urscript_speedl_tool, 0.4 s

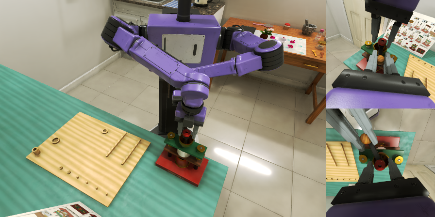R 99 533 432, 0 100 0, 96 0 -27, 42. L 99 538 501, 0 34 -94, -100 0 0, 22. Base. Camera 1553, 1 69 72, 100 -2 0

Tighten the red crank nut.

speedl(in_tool([0.001, 0.001, 0.000, 0.00, 0.00, -2.04]), a=5) # right
rq_move(142) # right
speedl(in_tool([0.000, 0.000, 0.000, 0.00, 0.00, 0.00]), a=5) # left
rq_move(194) # left
set_base([0.000, 0.000, 0.000])
